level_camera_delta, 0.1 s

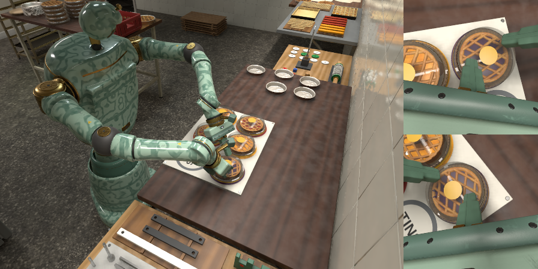R 97 720 628, 48 80 36, 62 -2 -79, 0. L 106 720 714, 37 81 -45, -78 1 -63, 0. Base. Camera 790, 0 66 75, 100 0 0

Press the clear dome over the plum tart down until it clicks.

R501506502500500502500 L502504500501500501501 B500500500
